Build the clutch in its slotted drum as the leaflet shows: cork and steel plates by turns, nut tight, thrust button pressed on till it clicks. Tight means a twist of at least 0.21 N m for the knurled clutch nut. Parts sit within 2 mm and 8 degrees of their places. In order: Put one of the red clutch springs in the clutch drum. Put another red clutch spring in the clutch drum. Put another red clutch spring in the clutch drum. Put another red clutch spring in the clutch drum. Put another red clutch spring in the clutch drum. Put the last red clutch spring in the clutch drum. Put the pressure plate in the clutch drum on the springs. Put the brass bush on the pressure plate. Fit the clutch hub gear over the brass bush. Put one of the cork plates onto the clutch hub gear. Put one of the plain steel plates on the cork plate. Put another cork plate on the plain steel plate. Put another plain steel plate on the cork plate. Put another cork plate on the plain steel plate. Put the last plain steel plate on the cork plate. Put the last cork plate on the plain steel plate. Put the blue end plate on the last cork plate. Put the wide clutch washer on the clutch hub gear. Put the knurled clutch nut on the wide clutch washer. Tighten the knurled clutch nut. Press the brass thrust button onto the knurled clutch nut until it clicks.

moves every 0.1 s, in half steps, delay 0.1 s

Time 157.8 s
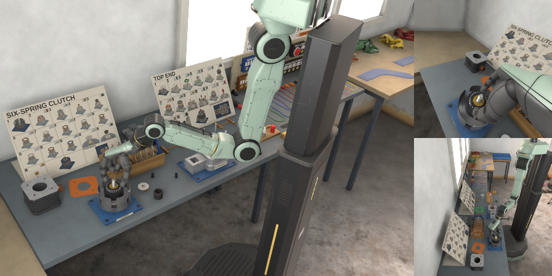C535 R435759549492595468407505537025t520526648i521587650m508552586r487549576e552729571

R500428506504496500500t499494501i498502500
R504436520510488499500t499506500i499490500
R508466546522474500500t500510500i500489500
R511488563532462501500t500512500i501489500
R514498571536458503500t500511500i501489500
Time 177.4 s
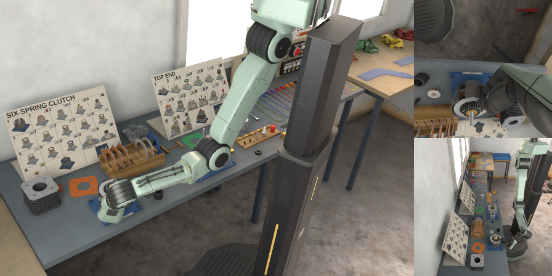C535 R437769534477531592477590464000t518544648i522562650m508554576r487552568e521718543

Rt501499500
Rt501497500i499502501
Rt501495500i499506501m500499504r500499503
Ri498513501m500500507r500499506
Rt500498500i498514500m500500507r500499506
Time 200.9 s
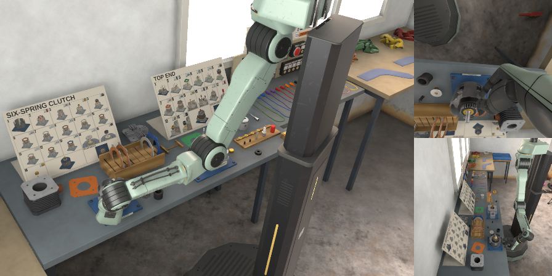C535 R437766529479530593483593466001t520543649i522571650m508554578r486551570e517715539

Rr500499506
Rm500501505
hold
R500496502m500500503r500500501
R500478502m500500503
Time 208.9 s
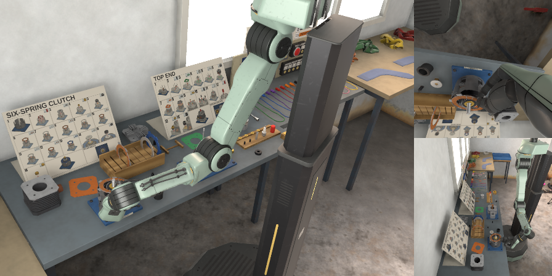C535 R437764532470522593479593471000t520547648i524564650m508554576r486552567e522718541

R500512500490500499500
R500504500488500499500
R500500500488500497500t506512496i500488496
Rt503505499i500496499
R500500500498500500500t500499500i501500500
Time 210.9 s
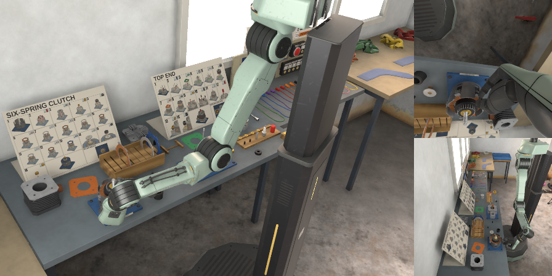C535 R437767528470531590481590462000t520544649i524568650m508554576r486552567e522718541

R503498488t499497500i498504500m500500507r500499506
R501498492t499497500m500500507r500499506
Rm500500507r500499506
R500500500i499500500m500500503r500499505
Rm500500503r500498505
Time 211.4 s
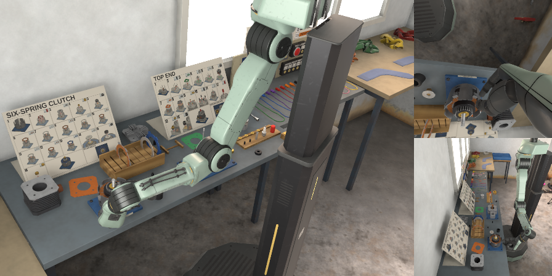C535 R438767526470531590481590462002t520541649i522571650m508553584r486550574e521717540

R500498500m500500502
R500480500m500499504
R500458500m500500502r500500501
R500440506496502500500m500500502
R503430518494506500500
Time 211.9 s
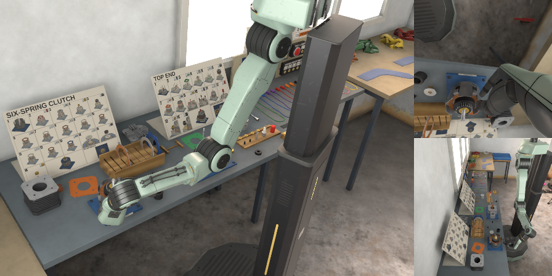C535 R438760526470532590481590461002t519541648i521571650m508553589r486548579e522718541

R508442548486514499500
R510464577474524500500
R512482597468528503500
R513488605466530505500
R517488605464530507500
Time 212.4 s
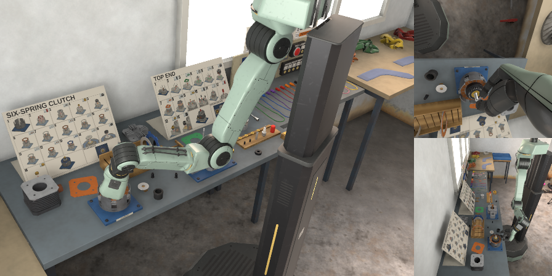C535 R441750544485552584471579446002t519541648i521571650m508553590r486548580e525722554

R516488603464528507500
R516490601469526509500
R516492599471524510500
R516492593471524508500
R515492589472522506500
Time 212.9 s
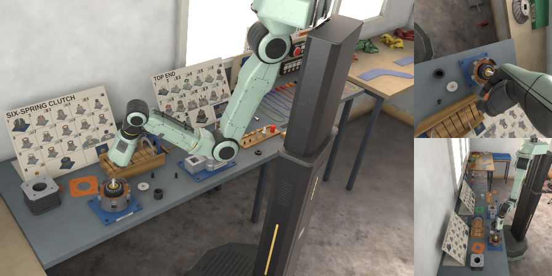C535 R446748571498577564450555433002t519541648i521571650m508553590r486548580e533726569

R513492589474522504500
R513492587474522502500
R513492587472522502500
R513494589472522502500
R515494589474522502500
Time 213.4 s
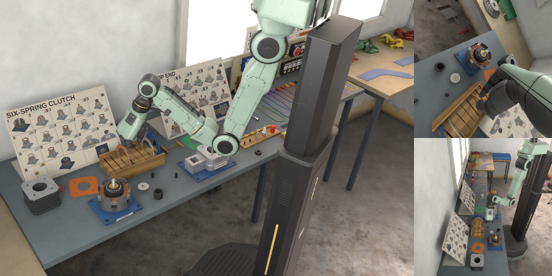C535 R450746592505590542435536432002t519541648i521571650m508553590r486548580e535727576

R515494591474524500500
R516494595470526500500
R515504587472522500500
R511526563482516499500
R505544536490510499500
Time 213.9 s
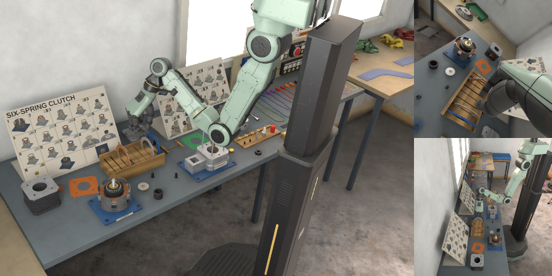C535 R455746616510599513421516441002t519541648i521571650m508553590r486548580e533725588

R503546512
R500536500
R500518498
hold
R500500500
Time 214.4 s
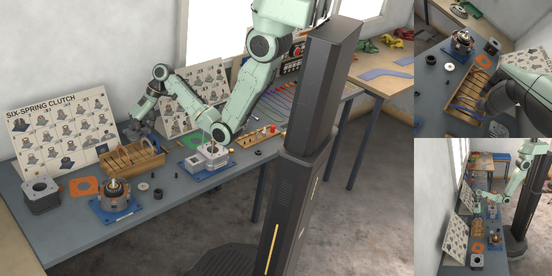C535 R455756621511599508418514444002t519541648i521571650m508553590r486548580e535725589

hold
R500506500
R500520500
R500532502
R500534502
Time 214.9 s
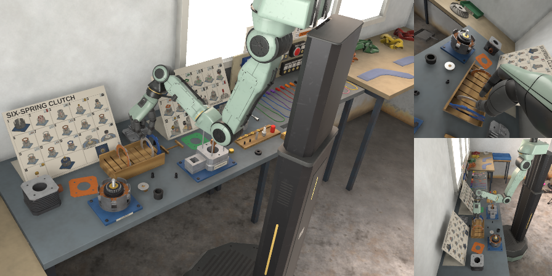C535 R455759621511599508418514444002t519541648i521571650m508553590r486548580e536725588

R500526502t500502500i500499500
R504512502t500504500i500496500
R504502504t500504500
Rt500504500i500496500
Rt500504500i501496500
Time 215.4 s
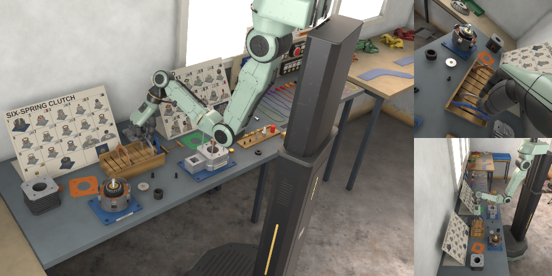C535 R456763621511599508418514444000t520544649i522568650m508553590r486548580e537726588

Rt500504500i501496500
Rt500504500i501496500
Rt500502499i500498499
Rt501507497i501493497m500500497r500500498
R500494500498502502500t501513495i502488495m500499496r500500496
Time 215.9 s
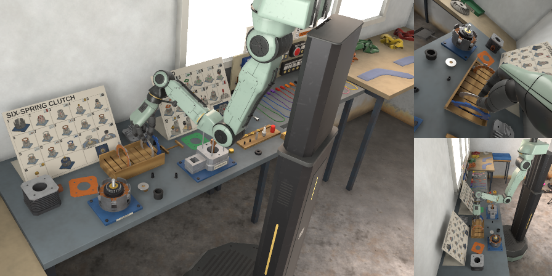C535 R456763621511599509418514444000t520547649i522565650m508553590r486548580e537726588

R502482500495502508500t501514495i502486495
R504468502489500515500m500500496r500500496
R508458503482498522500m500500496r500500497
R506444505482500522500m500500496r500500497
R504428504489500513500m500500496r500501497
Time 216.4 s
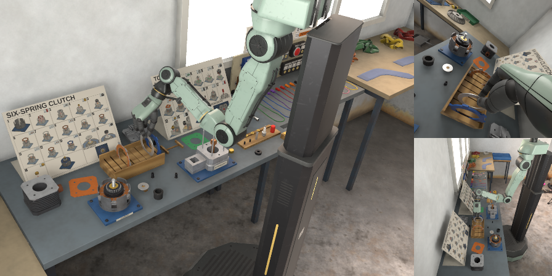C535 R456757621500600500417500444000t520548648i522564650m508553584r486549574e539726588

R499420492500498504500
R491432467514492499500m500500496r500501497
R487452445524488498500
R484478427532484497500t502513496m500500497r500501497
R483496417536482499500
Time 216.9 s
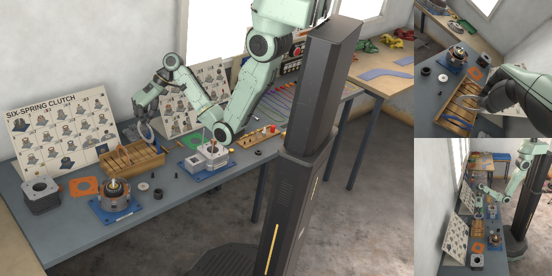C535 R455738614494599509421501438000t519549648i522564650m508552578r486550570e537726586

R485502419534482497500m500501498r500501498
R486502425532482495500
R484502427530484496500
R484502427530486496500
R486502427530486494500
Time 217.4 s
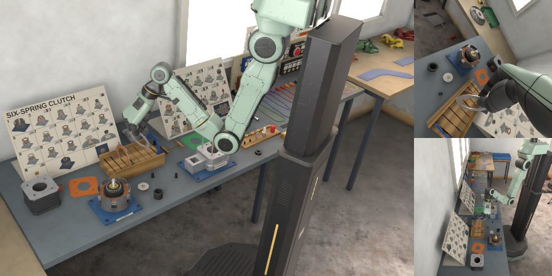C535 R450738593494591540433526431000t519549648i522564650m508553576r486551568e537727576

R486502429529488492500
R484504429529488492500
R484506425532488493500
R484504425532488493500
R484504421534486493500
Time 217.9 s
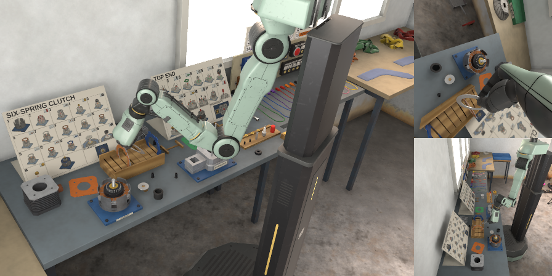C535 R446739574494575565444552436000t519549648i522564650m508553576r486551568e531726567

R483506417536486493500
R483506413539486491500
R483506409543484486500
R483508409545482484500t503512495m500501500r500501500
R483508417543482482500
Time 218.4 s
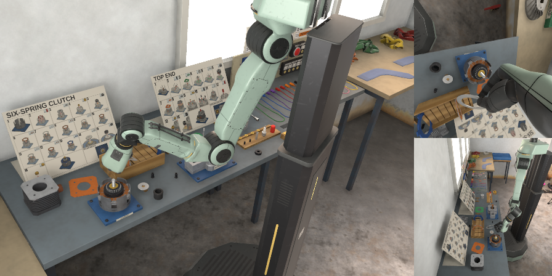C535 R441739554491549586457576452000t519549648i522564650m508553576r486551568e524722555

R486508427539484483500
R489522441531486483500
R492542452525488482500
R496562470517492485500
R497574490507496491500
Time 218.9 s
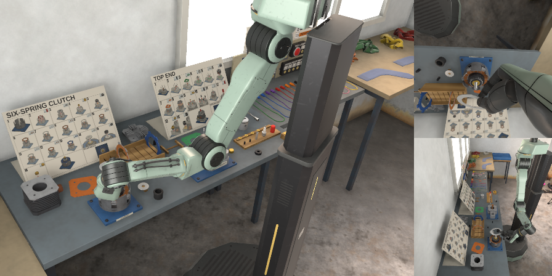C535 R437744535483518597477595478000t519548648i522564650m508554576r486552568e516714538

R500570500500498496500
R500554502
R500532502
hold
hold
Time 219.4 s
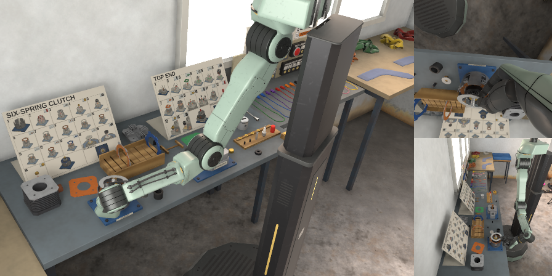C535 R437760534483515597481596482000t519548648i522564650m508554576r486552568e514713536

hold
R500504504502498496500
R500510506505496492500
R500518504
R500524500
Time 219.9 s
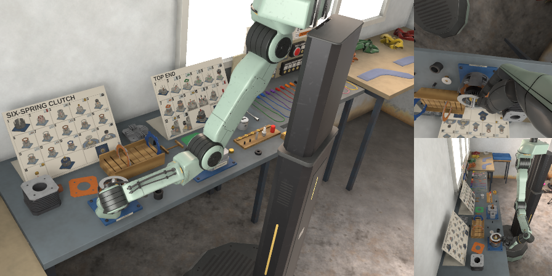C535 R437761535481514597485597483000t519548648i522564650m508554576r486552568e514712536

R500520500496500500500
R500510500490500499500
R500502500480500498500
R500496498476500496500
R500496500480500496500
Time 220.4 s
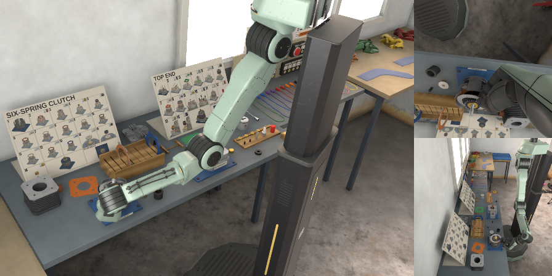C535 R437765534482525595486595472000t520548648i522564650m508554576r486552568e515714539

R500498498486500497500t503509497i502490496
R502500498492500499500t501503499i501497499
R502500498t500499500i500501500
hold
Rt500499500
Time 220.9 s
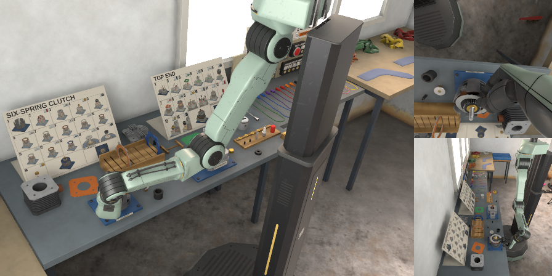C535 R437765534482534592488592463000t520547648i522566650m508554576r486552568e516715541

Rt500499500i500501500
Rt500499500
Rt500499500
hold
R500500498t500501500i499501499
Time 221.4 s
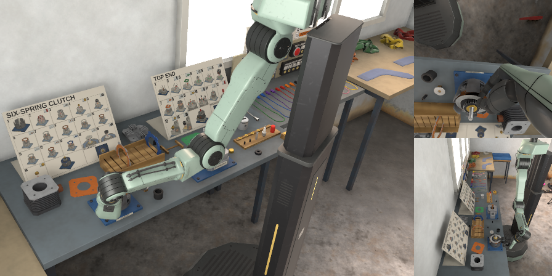C535 R437765534482534592488592464000t519546648i522567650m508554576r486552568e516715541

R502500494t500501500
R501500490
R501500488
R503500486i500499500
R503498484t500497500i500502500m500500501r500499501
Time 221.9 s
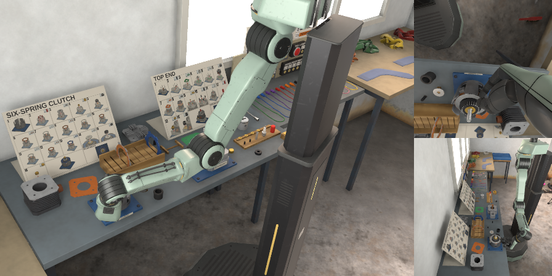C535 R437766531482534592488592464000t519546648i522568649m508554576r486552568e515714540

R503498484t500496500i500503500m500498505r500498506
R503498488t500495501i499504501m500496507
R502500494m500499505r500499506
Rm500500503r500499506
Rt500499500m500500503r500499506
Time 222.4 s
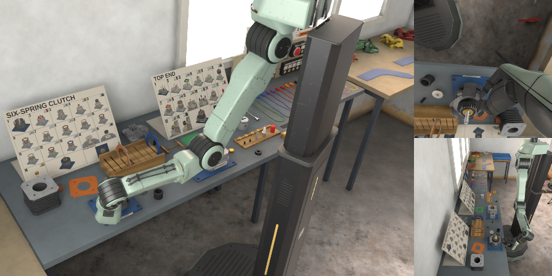C535 R438765528482534592488592464002t519541649i521572650m508552582r486549575e514713538

Rm500500503
R500496500
R500476500m499500503
R500454502m499500503
R501436508496502502500
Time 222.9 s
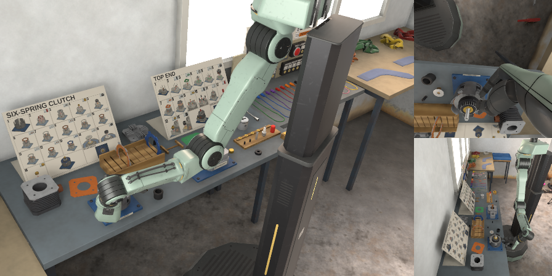C535 R437760528482534592488592463002t519541649i521572650m508552587r486549579e515714538

R502430520493506507500m500501502
R499448542485510513500m500501502
R499470560476512520500
R500482576470516523500
R501486588466518527500
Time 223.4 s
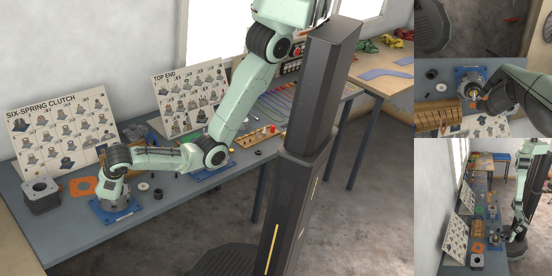C535 R438749538484547587474583450002t519541649i521572650m508553589r486549579e519718546

R502488594464520529500
R502488598462520531500
R502488598462520531500
R502490596462520529500
R503492590464518529500
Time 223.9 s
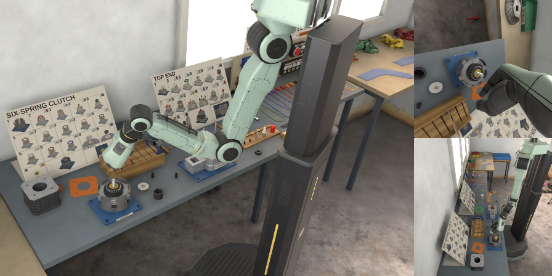C535 R438746567481574565442544432002t519541649i521572650m508553590r486549580e537727567

R503492584468518527500
R503492580470516525500
R502492578470516525500
R504494578470516525500
R504500574472514524500
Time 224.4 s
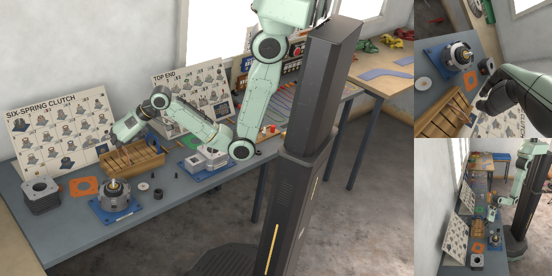C535 R438744588470585543424506435002t519541649i521572650m508553590r486549580e551729573

R503520558480512520500
R503542540487510513500
R501548518495504506500
R500542504
R500524498
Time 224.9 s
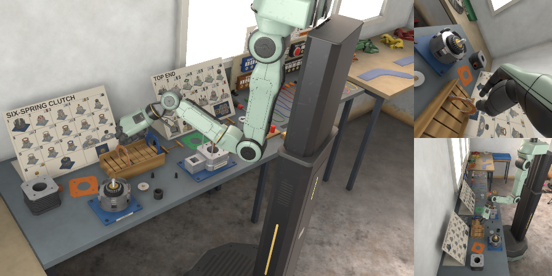C535 R439753597463586534421490440002t519541649i521572650m508553590r486549580e559729571

hold
R500500500500500500500
hold
R500504500
R500516500
R500530500
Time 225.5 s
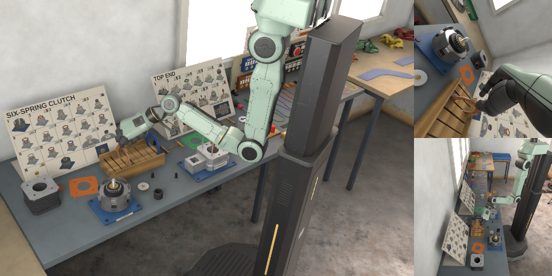C535 R439756597463586534421490440002t519541649i521572650m508553590r486549580e559729571

R502534500
R502528500
R500516500
R500504500
hold
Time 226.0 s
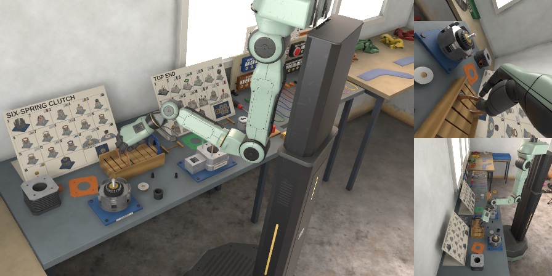C535 R439762597463586535421490440002t519541649i521572650m508553590r486549580e561729570

Rt500502500i500497500
Rt500505500i501494500
Ri501494500
Rt500505500i501494500
Rt500505500i501495500
Rt500503500
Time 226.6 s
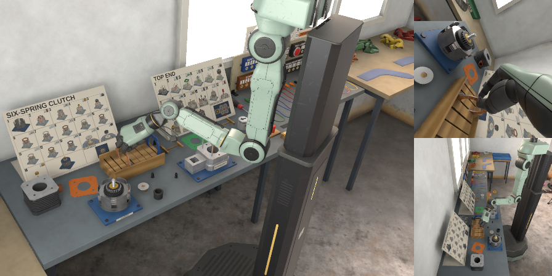C535 R439762597463586535421490440000t519545649i522566651m508553590r486549580e561729570

Rt501505498i501493497m500500499r500500499
Rt502511496i502488495m500500496r500500496
Rt502516494i502485494
Rt502518494i502488495m500500496r500500496
Rt502517494i502489495m500500496r500500497
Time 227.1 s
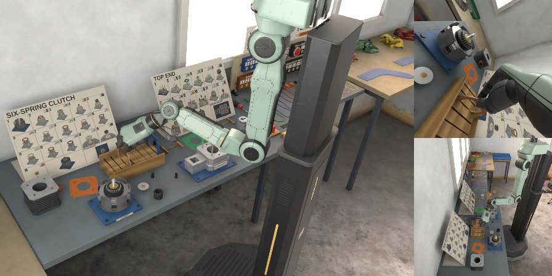C535 R439762597463586535421490440000t519544649i523561650m508553586r486549576e561729570

Ri502489495r500500497
Ri502489495m500500496r500501497
hold
Ri502489495m501500496r500501497
R500496500
R500480502i502489495m500500497r500501497
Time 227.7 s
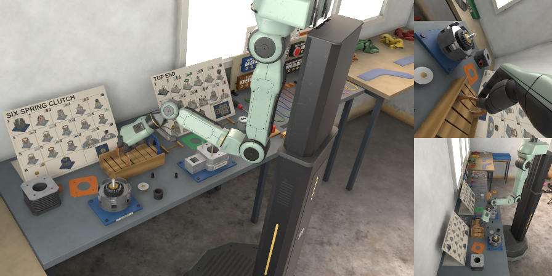C535 R439762597463586535420490440000t519545649i523561650m508553579r486550571e561729570

R500458502i502489495m500501497
R502438500
R502424500i502490495r500501499
R498416498502500498500
R497422488506498496500
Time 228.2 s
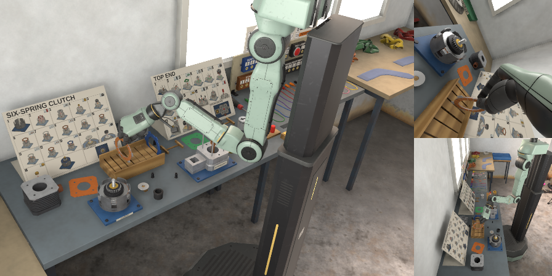C535 R439749597463586535421490440000t519544649i523561650m508554576r486551568e558729572

R495452462517494487500
R495484436528488478500
R494500426534486473500
R494506424534488473500
R496510424534486473500
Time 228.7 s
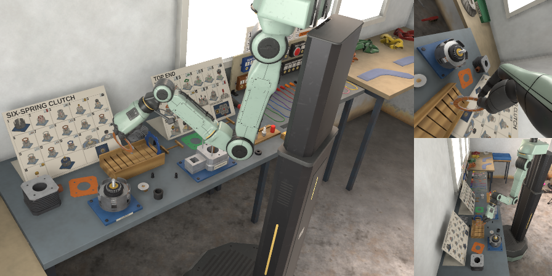C535 R438738584474582552427518434000t519547648i523564650m508554576r486552568e544728572

R496512422536484473500
R496512420536486473500t504514495i501486495
R497514414538486471500
R497514412540484471500
R497514410540482471500
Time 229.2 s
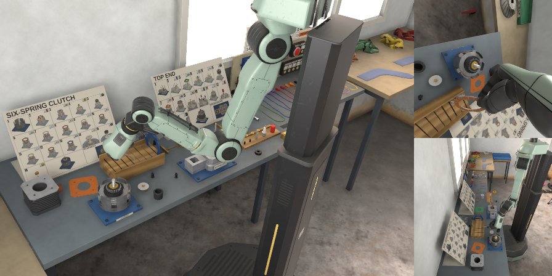C535 R438741562485563576446559440000t519547648i522564650m508554576r486552568e529724561

R497514412540484471500
R499514414540486473500
R499516418536486475500
R498522428530486477500
R499526438526488480500
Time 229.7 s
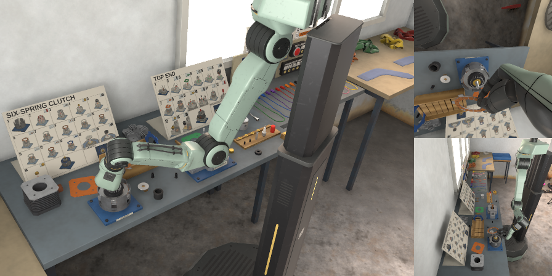C535 R437744539486534593473589464000t519547648i522564650m508554576r486552568e517716542

R501540458519492482500
R501560482509496487500
R500564498503498492500
R500550502
R500530502
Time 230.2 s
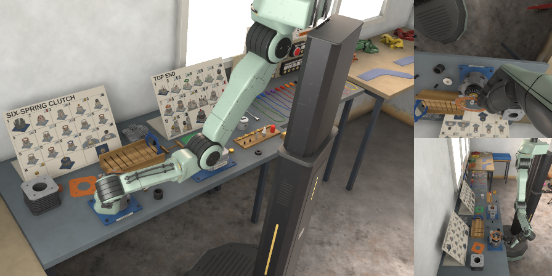C535 R437757532485522596487596476000t519547648i522564650m508554576r486552568e513712536

hold
hold
R502504502496496504500
R502508502495494506500
R502516502496496504500
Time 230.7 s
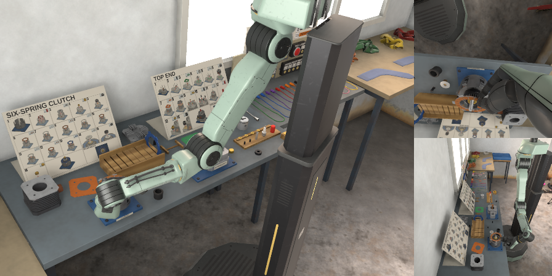C535 R437761532482524595485595474000t519547648i522564650m508554576r486552568e515714538

R502522502
R500518500494500500500
R498510498488500499500
R500504500488500497500
R502500502488500499500t504511496i502489496
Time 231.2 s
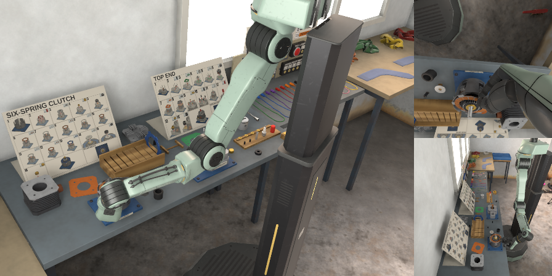C535 R437765532481530594485593467000t519548648i522564650m508554576r486552568e516715540

Rt501503499i500496499
R500500500t500499500i500501500
R500500498500500498500
Rt500499500
Ri500501500
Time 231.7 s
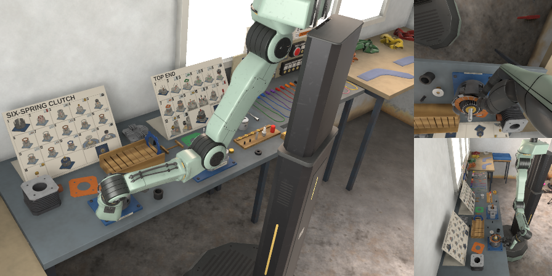C535 R437765532481534592486592463000t519546648i522566651m508554576r486552568e516715541

Rt500498500i500502500
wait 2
Rt500501500
hold
R500500498
R500500494
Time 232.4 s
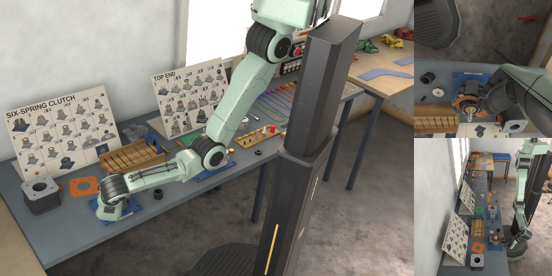C535 R437765532481534592486592463000t519545648i522568651m508554576r486552568e516715541

R501500490
R503500488
R503500486
R503500484
R503498484t500497500i499504500m500500502r500499503
